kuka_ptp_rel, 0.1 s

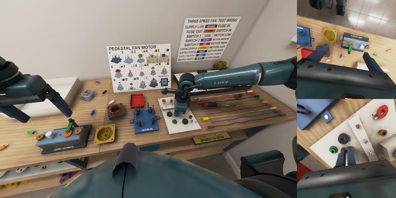R joints 101 50 -119 114 -92 68 -8, 411 -220 29, 1 0 -100, 94 -34 1, 7. L joints 124 67 -103 127 112 -97 59, 334 260 230, 0 0 -100, 0 100 0, 110. Torso joints 383. Base. Head -10 45. Camera 109 -13 474, 70 -12 -71, -17 -99 0

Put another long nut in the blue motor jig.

R: PTP_REL {A1 1.87, A2 0.60, A3 1.12, A4 1.09, A5 1.73, A6 2.03, A7 -0.55}
R: GRIP(4.8)
L: PTP_REL {A1 0.03, A2 0.12, A3 0.02, A4 0.11, A5 0.00, A6 -0.02, A7 0.00}
